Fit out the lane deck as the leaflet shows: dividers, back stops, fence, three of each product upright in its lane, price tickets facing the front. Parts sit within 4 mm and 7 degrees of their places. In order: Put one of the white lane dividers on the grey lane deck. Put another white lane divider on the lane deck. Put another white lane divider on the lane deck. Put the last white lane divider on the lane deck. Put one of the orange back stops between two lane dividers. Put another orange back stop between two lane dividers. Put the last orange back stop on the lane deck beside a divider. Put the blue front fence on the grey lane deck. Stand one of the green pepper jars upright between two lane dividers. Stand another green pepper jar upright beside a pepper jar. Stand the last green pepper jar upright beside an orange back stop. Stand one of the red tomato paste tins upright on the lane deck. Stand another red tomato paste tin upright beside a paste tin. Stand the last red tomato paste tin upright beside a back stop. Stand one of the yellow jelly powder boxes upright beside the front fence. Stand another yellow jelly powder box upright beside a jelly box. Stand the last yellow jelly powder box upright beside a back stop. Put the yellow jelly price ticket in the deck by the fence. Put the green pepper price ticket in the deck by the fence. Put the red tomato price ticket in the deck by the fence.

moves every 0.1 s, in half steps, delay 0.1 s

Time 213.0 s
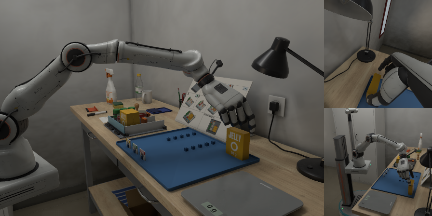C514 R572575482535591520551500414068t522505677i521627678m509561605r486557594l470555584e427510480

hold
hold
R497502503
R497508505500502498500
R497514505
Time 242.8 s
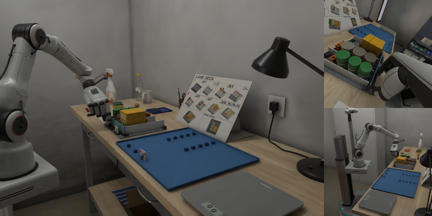C514 R425597585517598512551501414025t521534676i521597678m509564589r485561579l469559572e370491513

R500498498t500498500i500501500
R500496498t500498500i500502500
Rt500497500i500503500
R501494498t500497500i500503500
R501490498t500498500i500503500m500498507r500499502l500499502
R500476498i500502500m500497510r500497509l501497508
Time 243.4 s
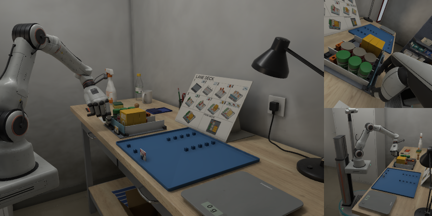C514 R425597585517598511551501414031t521530676i521601678m509564589r485561579l469559572e370491513

R503464493m500497511r501498506l500498506
R512456472i500501500m499500509r501499504l501497506
R525456451t501500500r500498505l501498504
R538468427m500501503l501498504
R545482413m500501502l501500503
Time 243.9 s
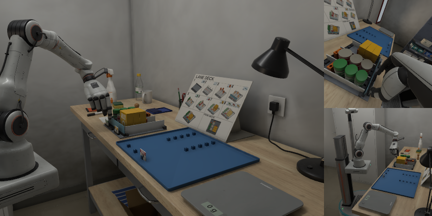C514 R428587580517598512551501414032t521529676i521604678m509561603r486558588l469555581e370488505

R546490409r500500503
R548492406l500501502
R548494406m500500501r500501502
R549496404
R548496406
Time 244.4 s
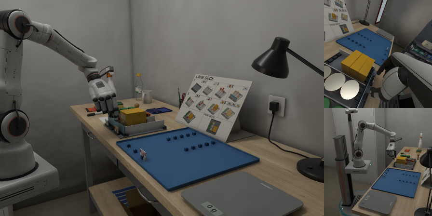C514 R441584556517598512551502414032t521529676i521604678m509562605r486556593l469555584e368482487

R550498406
R548498406
R548498408
R548500408
R548502406
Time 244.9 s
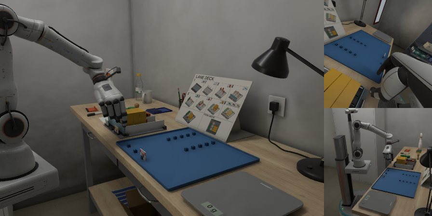C514 R454584530516598512552502414032t521529676i521604678m509562605r486557594l469555585e364480474

R548502406
R548502408
R548504408
R549506410
R548508408
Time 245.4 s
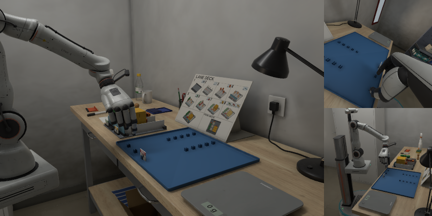C514 R467585505516598512552502414032t521529676i521604678m509562605r486557594l469555585e359480469

R547512411
R543514420
R536518434496500499500
R524522455
R514524472497502497500
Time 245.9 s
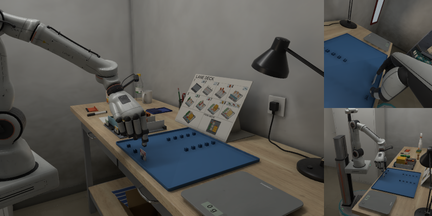C514 R479589482516598512552502415032t521529676i521604678m509562605r486557594l469555585e361480470

R507514486
R503504497
hold
hold
R500506498
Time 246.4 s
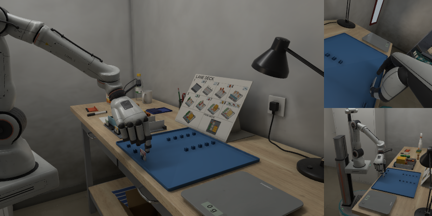C514 R482592478517598510551500414032t521529676i521604678m509562605r486557594l469555585e363480471

R501510496
R501512496
R500512498
R498512500
R498512500
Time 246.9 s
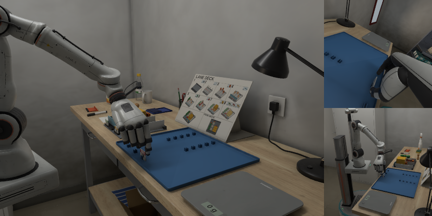C514 R482595478517598510551500414032t521529676i521604678m509562605r486557594l469555585e365480471

R500512500
R500510500
hold
hold
hold
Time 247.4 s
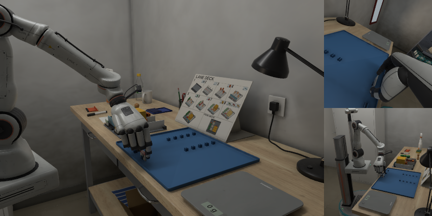C514 R482598478517598510551500414032t521529676i521604678m509562605r486557594l469555585e367480472

R500500500t500505500i500496500
hold
Ri500496500
Rt500503500i500496500
Rt500503500i500495500
Rt500499500i499500500
Rt500503499i500497499m500500499r500500499l501500499
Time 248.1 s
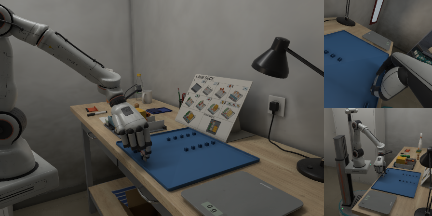C514 R482598478517598510551500414025t522534677i521599678m509562605r486557594l469555585e367480472

Rt500508498i501492498m500500496r500500496l501501496
Rt500511498i501489498m500499495
R498496499m500500495r500500496l501501496
R498480500t501510498m500500495r500500496l501501496
R497462505m500500496r500500496
R489450521500500502500m500500496r500501496l500501497
